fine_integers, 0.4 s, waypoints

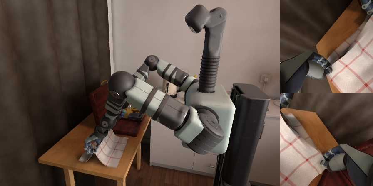R 561 -124 65, -2 0 -100, 100 7 -2, 0, tips 13 36 103, 18 48 105, 3 48 104, -11 44 102. L 546 75 65, -5 0 -100, -100 -8 5, 2, tips 14 -35 102, 18 -49 104, 3 -51 104, -11 -48 102. Base. Camera 147 720 637, 24 -91 -34, -97 -25 1
56071,-12368,6539,-21280,-22898,173,0,1346,3599,10272,1777,4803,10484,304,4802,10426,-1054,4449,10228,54582,7548,6541,22814,-21053,-547,215,1392,-3517,10200,1762,-4864,10380,341,-5121,10392,-1054,-4754,10236,0,0,0

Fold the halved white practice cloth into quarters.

51247,-11953,11597,-21070,-21934,1524,0,1419,4176,10051,1719,4337,10352,315,4645,10353,-1055,4470,10228,50419,7899,11608,21848,-20835,-1718,23,1386,-3814,10094,1749,-4593,10291,342,-5064,10376,-1055,-4746,10237,-11,7,2
